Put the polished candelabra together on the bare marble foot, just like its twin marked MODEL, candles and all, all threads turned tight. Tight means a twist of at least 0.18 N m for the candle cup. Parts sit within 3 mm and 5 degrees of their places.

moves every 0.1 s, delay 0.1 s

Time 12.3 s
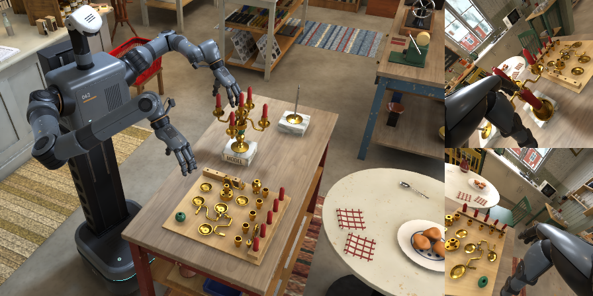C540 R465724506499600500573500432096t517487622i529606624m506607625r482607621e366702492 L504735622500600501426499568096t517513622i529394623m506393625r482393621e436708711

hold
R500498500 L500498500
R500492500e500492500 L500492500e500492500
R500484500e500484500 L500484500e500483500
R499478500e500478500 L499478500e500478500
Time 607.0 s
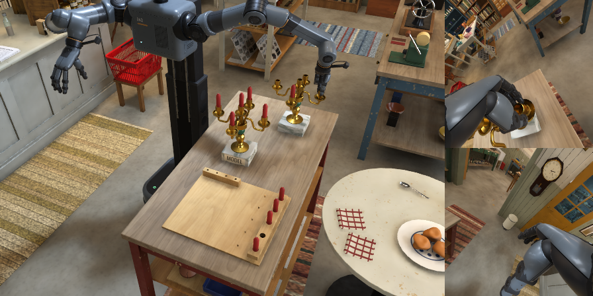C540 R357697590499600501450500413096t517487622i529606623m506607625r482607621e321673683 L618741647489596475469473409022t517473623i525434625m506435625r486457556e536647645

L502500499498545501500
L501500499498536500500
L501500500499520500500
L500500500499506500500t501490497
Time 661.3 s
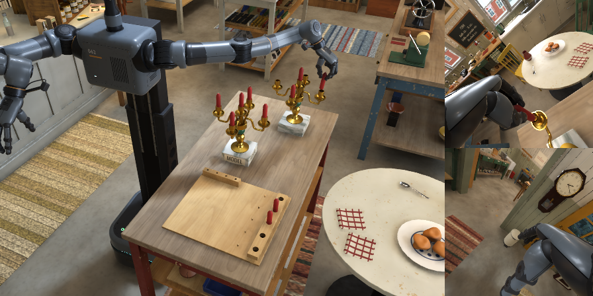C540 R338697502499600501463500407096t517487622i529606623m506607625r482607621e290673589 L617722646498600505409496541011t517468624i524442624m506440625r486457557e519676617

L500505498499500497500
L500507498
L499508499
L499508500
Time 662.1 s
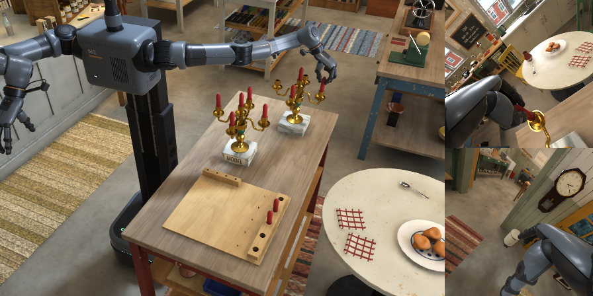C540 R338697502499600501463500407096t517487622i529606623m506607625r482607621e290673589 L617727646501600504409499541011t518468624i525442625m506440624r486457557e519678614

L500506501t500486496
hold
hold
L500501502
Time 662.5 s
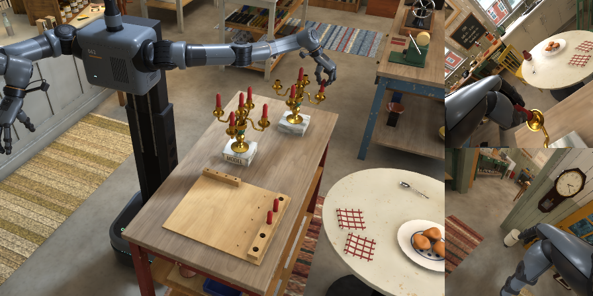C540 R338697502499600501463500407096t517487622i529606623m506607625r482607621e290673589 L618730646501600504409499541010t517468624i525442625m506440624r486457557e519679615

hold
hold
L500501500t501490497i500505498m500505497
L499500500t500497499i500502499m500502499
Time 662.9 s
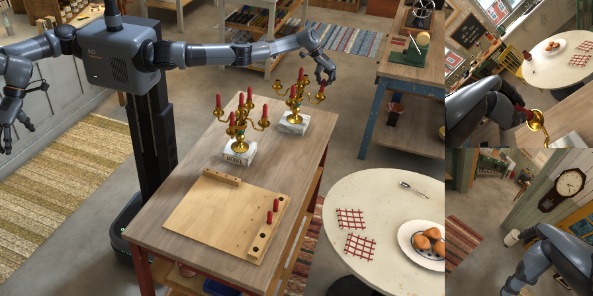C540 R338697502499600501463500407096t517487622i529606623m506607625r482607621e290673589 L618730646501600504409499541011t517468624i525442625m506440624r486457557e519679615

Lt500501500i500499500m500499500
L500500500t500501500i500499500m500499500
L500499500t500502500i500498500m500498500
L500497500t500502500i500497500m500498500
L500490500t500505500i501492500m500494500r500501501
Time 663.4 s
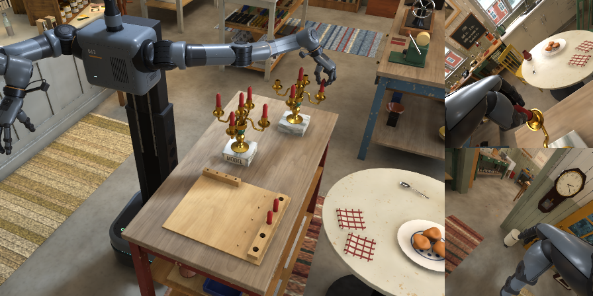C540 R338697502499600501463500407096t517487622i529606623m506607625r482607621e290673589 L617730646501600504409499541014t517470624i525440625m506438625r486457557e519678614

L500481499t500510500i501488500m500489500r500501505
L500470499i501489500
L500462496500501500500r500501505
L500461480500504500500r500501505
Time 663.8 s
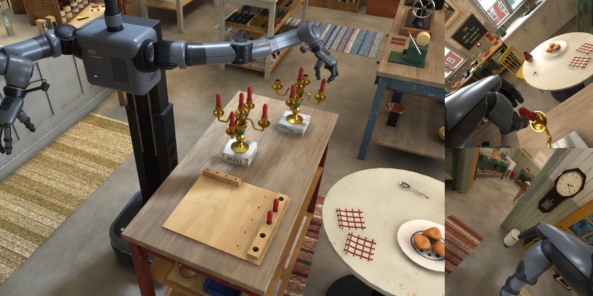C540 R338697502499600501463500407096t517487622i529606623m506607625r482607621e290673589 L617722646501600504409499541033t517478624i526429625m506428625r487458560e519675614

L501466462499506500500i500499500
L502480448499509500500r500501504
L502494440500511500500r500501502e498491465
L501504439500513500500e497492468
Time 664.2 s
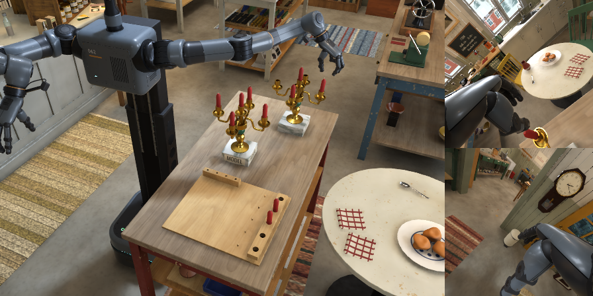C540 R338697502499600501463500407096t517487622i529606623m506607625r482607621e290673589 L617708632502600503413500549038t517481624i526426625m506426625r487459565e519668605

L501508440500515500500
L502511441500516501500
L501511441499516501500
L501512441499516500500
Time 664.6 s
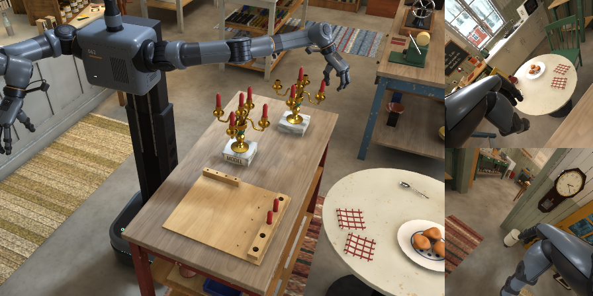C540 R338697502499600501463500407096t517487622i529606623m506607625r482607621e290673589 L617711605502600503426499567038t517481624i526426625m506426625r487460567e517664593

L500512440499516500500
L497513441499516500500
L493512442499516500500
L488512443499516500500
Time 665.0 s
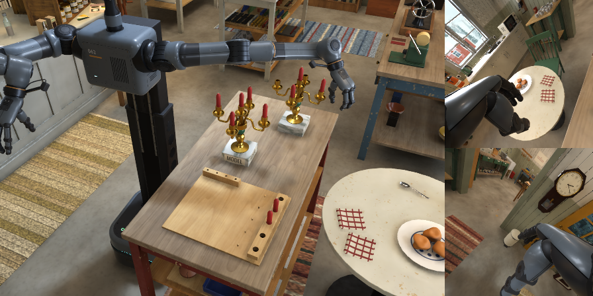C540 R338697502499600501463500407096t517487622i529606623m506607625r482607621e290673589 L616716578503600502444500583038t517481624i526426625m506426625r487460567e517665590

L482512444499516500500
L476512446500516500500
L471512448500516500500
L466512452499516501500
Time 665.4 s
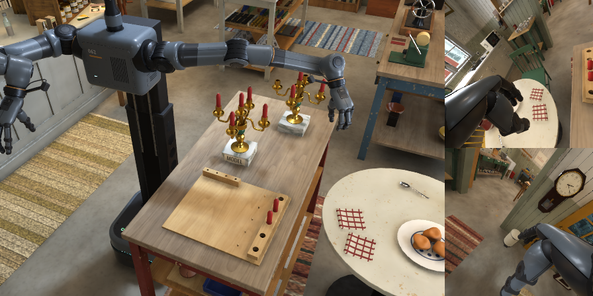C540 R338697502499600501463500407096t517487622i529606623m506607625r482607621e290673589 L608722554503600501466500594038t517481624i526426625m506426625r487460567e514663584

L462512455499516501500
L458512458499516501500
L455511460499516501500
L455511462500516501500
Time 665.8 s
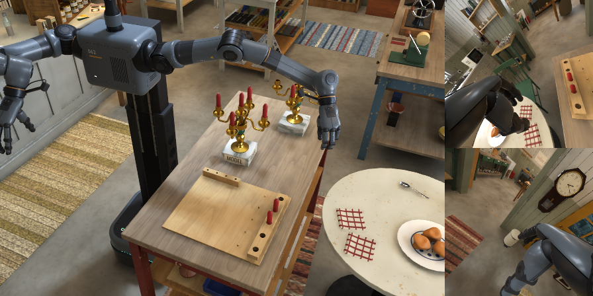C540 R338697502499600501463500407096t517487622i529606623m506607625r482607621e290673589 L592727534503600500489500599038t517481624i526426625m506426625r487460567e510653580

L454512462500516501500
L454514462499516501500
L455515463499516501500
L457521464500516501500
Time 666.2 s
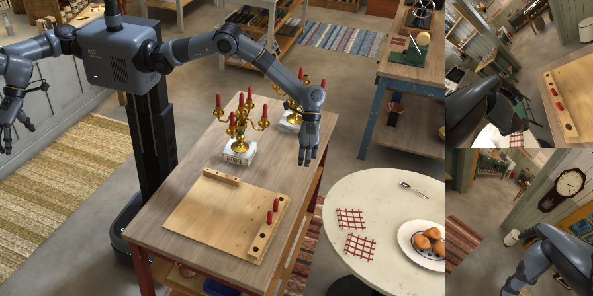C540 R338697502499600501463500407096t517487622i529606623m506607625r482607621e290673589 L571733518503600499514500599038t517481624i526426625m506426625r487460567e507647578

L460527467500516501500
L465534471500514501500
L472539476499511501500
L480541482499508501500
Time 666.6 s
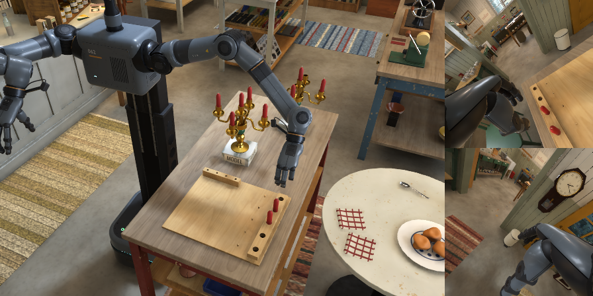C540 R338697502499600501463500407096t517487622i529606623m506607625r482607621e290673589 L553745503502600500536500593038t517481624i526426625m506426625r487460567e509653577

L486538488500506500500
L492533494500504500500
L496527497499502500500
L498520499499501500500
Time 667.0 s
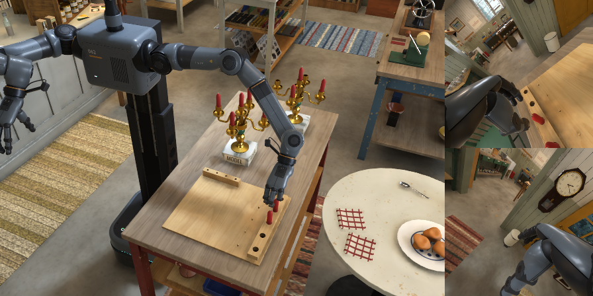C540 R338697502499600501463500407096t517487622i529606623m506607625r482607621e290673589 L547761498501600500545500589038t517481624i526426625m506426625r487460567e512668575

L499514500
L499507500
L500502500
hold
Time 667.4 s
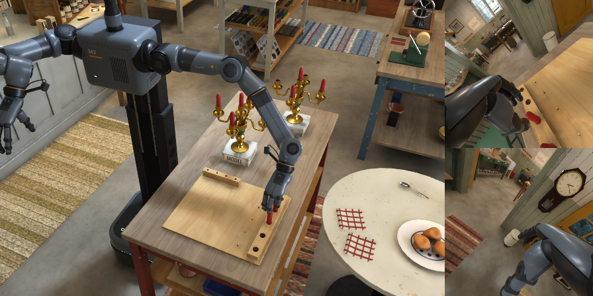C540 R338697502499600501463500407096t517487622i529606623m506607625r482607621e290673589 L546768497501600499546500589038t517481624i526426625m506426625r487460567e513674575

hold
hold
L500505500
L501512500
L501518499
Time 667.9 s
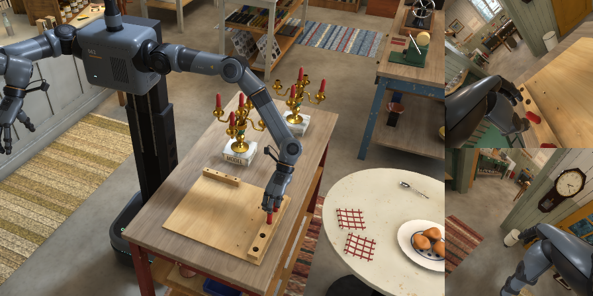C540 R338697502499600501463500407096t517487622i529606623m506607625r482607621e290673589 L546769497501600499546501589038t517481624i526426625m506426625r487460567e513675575

L501521499501500500500e497519493
L500521500e497519495
L500518499e497518497
L500514501e498514499
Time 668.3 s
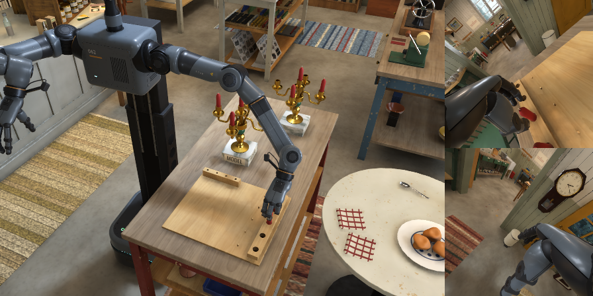C540 R338697502499600501463500407096t517487622i529606623m506607625r482607621e290673589 L547778497501600500546500589038t517481624i526426625m506426625r487460567e512683573

L499508500
L500504501
hold
hold
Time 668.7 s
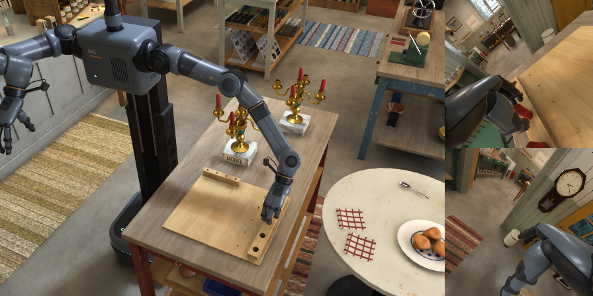C540 R338697502499600501463500407096t517487622i529606623m506607625r482607621e290673589 L547782497501600500546500589038t517481624i526426625m506426625r487460567e511688573

Lt500497500i500502500m500503500
Lt500494500i500505500m500505500
Lm500505500
Lt500495500i500505500m500505500
Lt500495500i500505500m500505500
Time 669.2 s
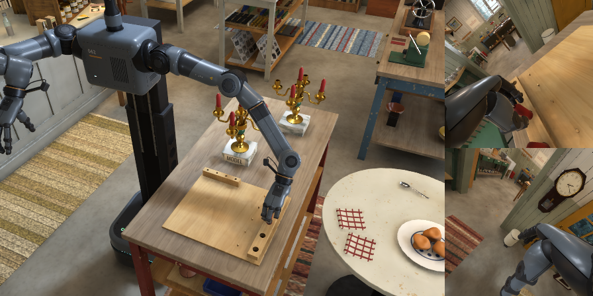C540 R338697502499600501463500407096t517487622i529606623m506607625r482607621e290673589 L547782497501600500546500589028t517476624i526431625m506431625r487460567e511687573

Li500505500m500505500
Lt500496500i500505500m500505500
Lt500495500i500505500m500505500
Lt500495500i500505500m500505500
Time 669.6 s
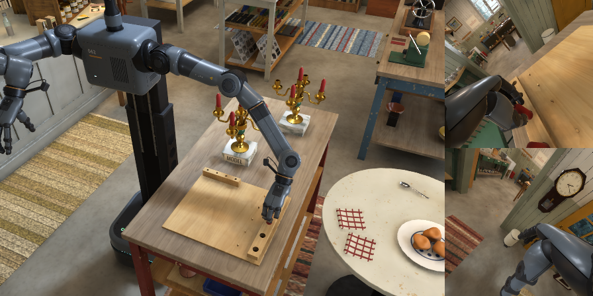C540 R338697502499600501463500407096t517487622i529606623m506607625r482607621e290673589 L547782497501600500546500589018t517471624i525437625m506437625r487460567e511687573

Lt500495500i500505500m500505500
Lt500500499i500500499m500505500
Lt500495498i500502499m500501499
Lt501489497i500504499m500502498r500500498
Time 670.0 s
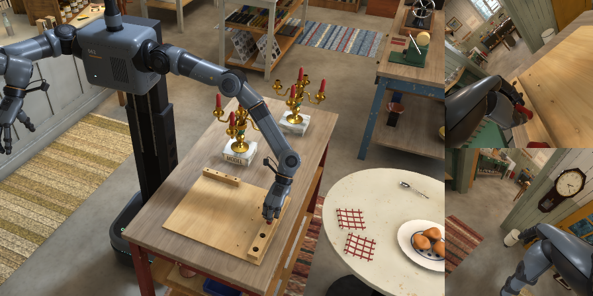C540 R338697502499600501463500407096t517487622i529606623m506607625r482607621e290673589 L547782497501600500546500589014t517470624i525439625m506441625r487460567e511687573

Lt501486496i500506498m500503497r500500497
L500498500t501490497i500505498m500504498
L500490501i500506498r500500497
L500480501t501491498r500500497
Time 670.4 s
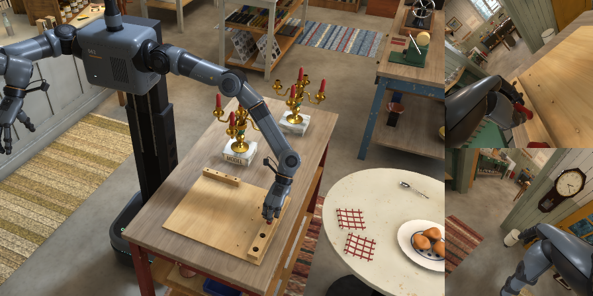C540 R338697502499600501463500407096t517487622i529606623m506607625r482607621e290673589 L547781497501600500546500589012t517468623i525438624m506440624r487460564e511687573

L501468502
L502459504500498500500r500500497
L506450508500495500500t502489497i499506498m500505498
L511446515500492500500t502488496i499507498r500500497
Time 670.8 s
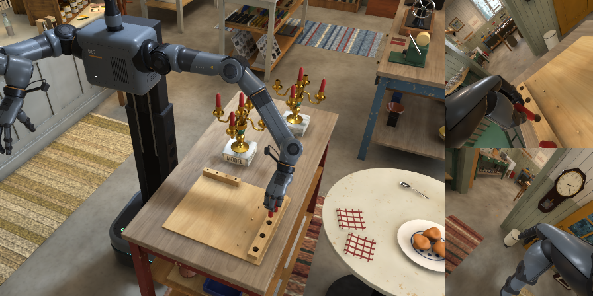C540 R338697502499600501463500407096t517487622i529606623m506607625r482607621e290673589 L547766498502600499544500590012t517468624i525439624m506440624r487460560e512674575

L519448523500489500500t502487496m500506498r500499498
L525454530500487501500r500499498
L530462535501485501500i499508498
L534470539501483501500r500499499
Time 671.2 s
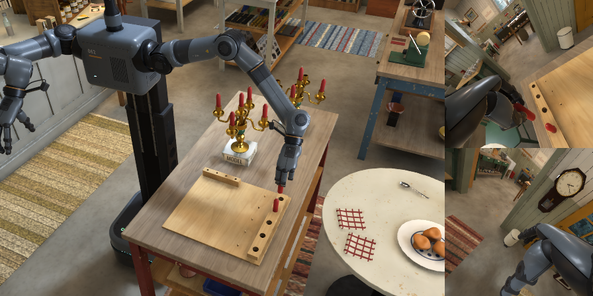C540 R338697502499600501463500407096t517487622i529606623m506607625r482607621e290673589 L557745509502600499528500596011t517467623i525438625m506440624r487459558e508652577

L537477543501481501500
L539481545500481500500
L539483545500481500500
L539484545501481500500
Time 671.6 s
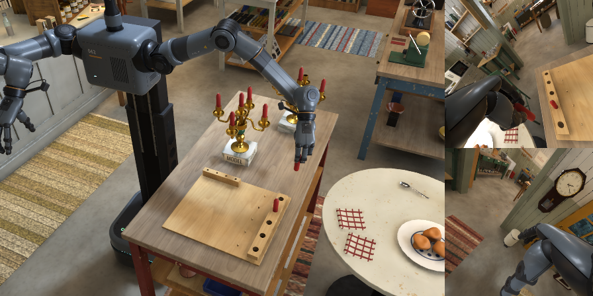C540 R338697502499600501463500407096t517487622i529606623m506607625r482607621e290673589 L573735527501600500500500600011t517467623i525439625m506440625r487458557e505644579

L539485545501481500500
L538485545501481500500
L538484545501481500500
L538484546500481500500
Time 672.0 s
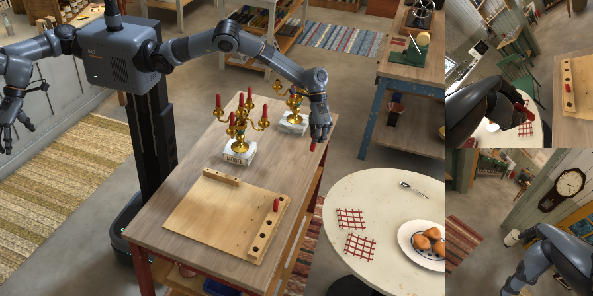C540 R338697502499600501463500407096t517487622i529606623m506607625r482607621e290673589 L591727547500600500471500596011t517467623i525439625m506440625r487458557e506645580

L535484547500481500500
L533484549500481500500
L528484552500481500500
L523484555501481500500
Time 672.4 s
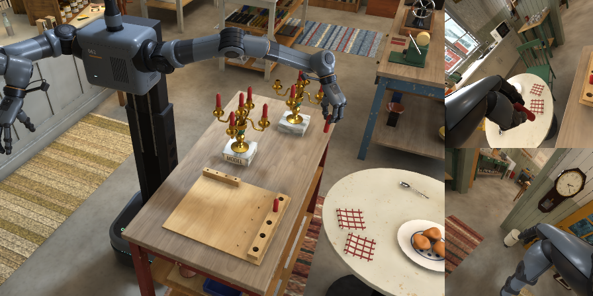C540 R338697502499600501463500407096t517487622i529606623m506607625r482607621e290673589 L606720567499600499445500583011t517467623i525439625m506440625r487458557e510652582

L518482557501481500500
L512482558500481500500
L507483558500481500500
L502484560500481500500
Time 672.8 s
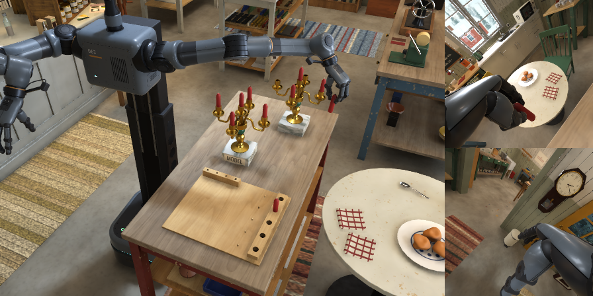C540 R338697502499600501463500407096t517487622i529606623m506607625r482607621e290673589 L614713592498600499424499564011t517467623i525439625m506440625r487458557e514658585

L497484559500481500500
L493484559500481500500
L491484559500481500500
L491484559501481500500
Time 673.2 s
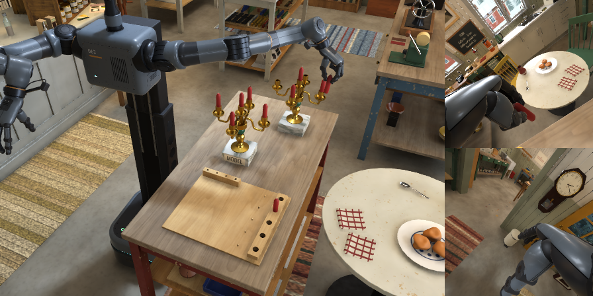C540 R338697502499600501463500407096t517487622i529606623m506607625r482607621e290673589 L613706618498600497408499540011t517467623i525439625m506440625r487458557e515660589

L491484559500481500500
L491484560500481500500
L492485560500481500500
L491487560500481500500
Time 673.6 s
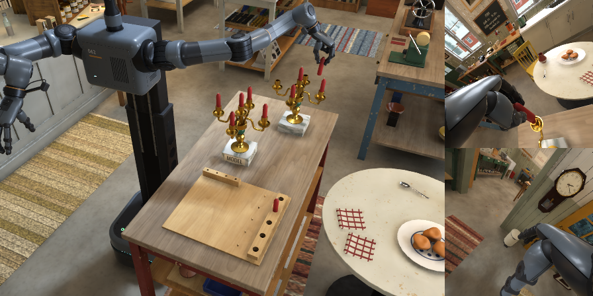C540 R338697502499600501463500407096t517487622i529606623m506607625r482607621e290673589 L610699644499600497401499512011t517467623i525439625m506440625r487458557e518664597

L490492560500481500500
L491500559500482500500
L492514554500485500500
L493527546500488500500
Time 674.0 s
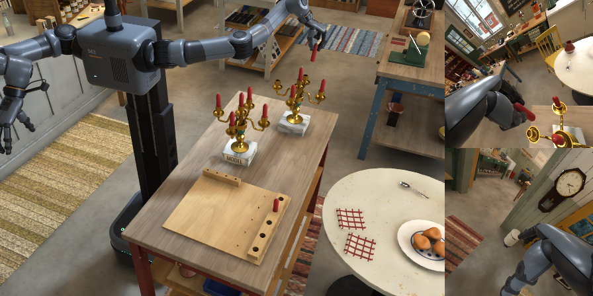C540 R338697502499600501463500407096t517487622i529606623m506607625r482607621e290673589 L607698670499600496401498484011t517467623i525439625m506440625r487458557e519668611

L496535532500491500500
L498538519501494500500
L499535509501496500500e501515501
L499529504500497500500e499514499
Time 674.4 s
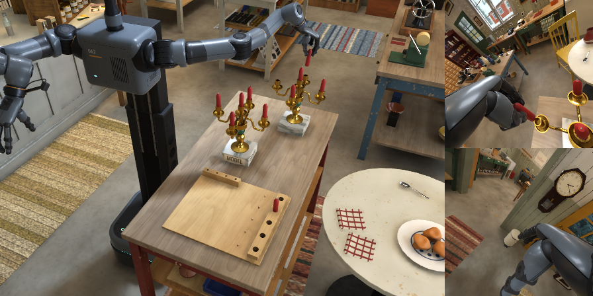C540 R338697502499600501463500407096t517487622i529606623m506607625r482607621e290673589 L606713683499600495404498472011t517467623i525439625m506440625r487458557e519673620

L499522502
L499514501
L499508500
L500502500
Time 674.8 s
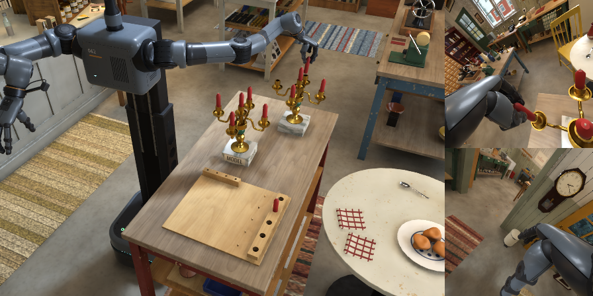C540 R338697502499600501463500407096t517487622i529606623m506607625r482607621e290673589 L605722684499600495404498471011t517467623i525439625m506440625r487458557e519678619

hold
hold
hold
L499502501501500496500
L499506502501500493500
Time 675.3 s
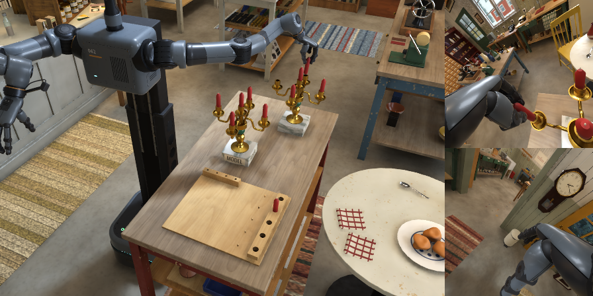C540 R338697502499600501463500407096t517487622i529606623m506607625r482607621e290673589 L605722684499600495404498471011t517467623i525439625m506440625r487458557e519678619

L499509500
L499509500
L500508500
L500508500t502488497i499509497m500506497r500499499
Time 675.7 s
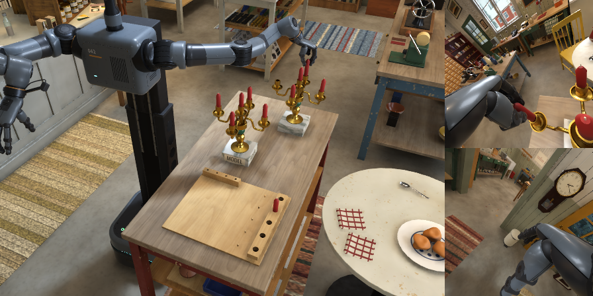C540 R338697502499600501463500407096t517487622i529606623m506607625r482607621e290673589 L605725684505600496405504470011t517467623i525439625m506440625r487458557e519679616

L499509500
L499510500
L499508500
L499506500
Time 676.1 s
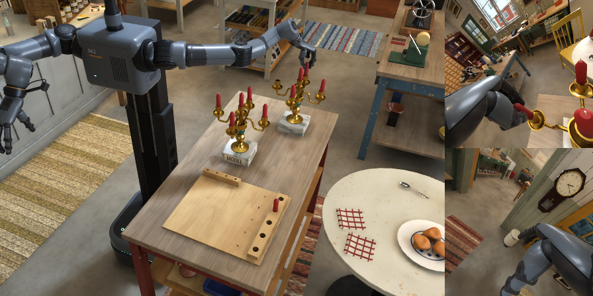C540 R338697502499600501463500407096t517487622i529606623m506607625r482607621e290673589 L605729684505600496405504470011t517468624i525439625m506441624r486457556e519680616

hold
L500501500
hold
hold
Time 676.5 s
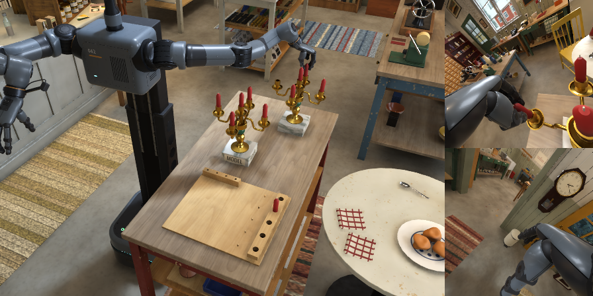C540 R338697502499600501463500407096t517487622i529606623m506607625r482607621e290673589 L605730684505600496405504470011t517468624i525439625m506441624r486457556e519680616

hold
L500500500t502489497i499507498m500504498
L500499501t501496499i500503499m500502499
Lt500501500i500499500m500499500
Lt500501500i500499500m500499500
L500498500t500502500i500498500m500498500
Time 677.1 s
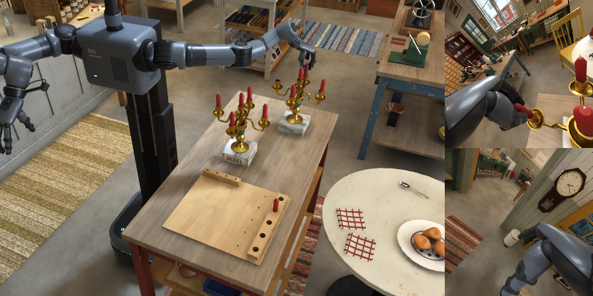C540 R338697502499600501463500407096t517487622i529606623m506607625r482607621e290673589 L605730684505600496405504470014t517469624i525438625m506440624r486457556e519680616

L500497500t500502500i500498500m500498500
L500490500t500504500i500496500m500495500r500500501
L500482500t500509500i501491500m500490500r500501505
L500471499t500509500i501490500m500489500e500491498
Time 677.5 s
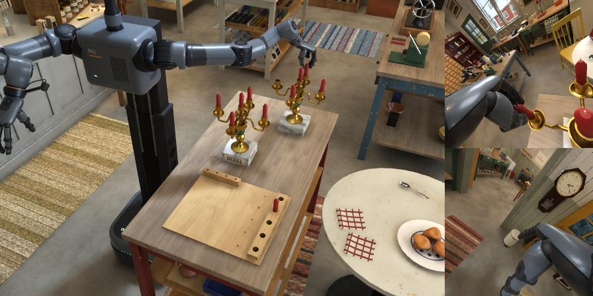C540 R338697502499600501463500407096t517487622i529606623m506607625r482607621e290673589 L605727684505600496405504470020t517472624i525435625m506436624r486457557e519680616

L500461497500501500500r500501505e501488499
L501454487500504500500r500501505e501486495
L503453475501508500500r500501505
L507469459500512500500m500499500r500501504
